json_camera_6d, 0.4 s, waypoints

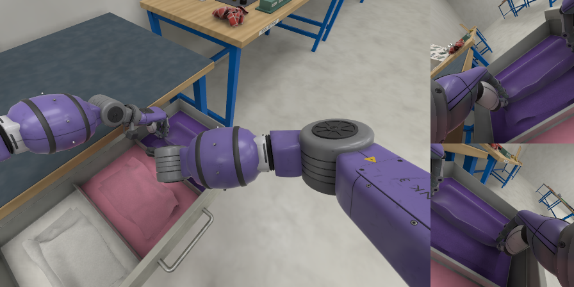R -31 71 614, 3 55 83, 61 -67 42, 0, tips 16 41 123, 23 53 125, 4 51 124, -12 48 122. L -188 -34 690, 3 55 83, -66 64 -40, 0, tips 16 -41 124, 23 -53 125, 5 -50 124, -13 -48 122. Base. Head 6 54. Camera 1278, 0 -58 -81
{"right": {"position": [-0.031, 0.071, 0.614], "rotation": [-0.792, -0.496, 0.356, 0.610, -0.672, 0.420], "gripper": 0.000, "thumb": [0.016, 0.041, 0.123], "index": [0.023, 0.053, 0.125], "middle": [0.004, 0.051, 0.124], "ring": [-0.012, 0.048, 0.122]}, "left": {"position": [-0.188, -0.034, 0.690], "rotation": [0.752, 0.538, -0.380, -0.659, 0.637, -0.400], "gripper": 0.000, "thumb": [0.016, -0.041, 0.124], "index": [0.023, -0.053, 0.125], "middle": [0.005, -0.050, 0.124], "ring": [-0.013, -0.048, 0.122]}, "base": [0.000, 0.000, 0.000], "head": [0.101, 0.949]}

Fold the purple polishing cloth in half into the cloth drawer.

{"right": {"position": [-0.041, 0.082, 0.608], "rotation": [-0.787, -0.503, 0.356, 0.617, -0.643, 0.454], "gripper": 0.000, "thumb": [0.018, 0.063, 0.113], "index": [0.020, 0.039, 0.119], "middle": [0.004, 0.047, 0.122], "ring": [-0.012, 0.048, 0.122]}, "left": {"position": [-0.197, -0.024, 0.684], "rotation": [0.752, 0.537, -0.382, -0.659, 0.608, -0.442], "gripper": 0.000, "thumb": [0.018, -0.063, 0.113], "index": [0.020, -0.038, 0.119], "middle": [0.005, -0.045, 0.122], "ring": [-0.013, -0.048, 0.122]}, "base": [0.000, 0.000, 0.000], "head": [0.100, 0.949]}
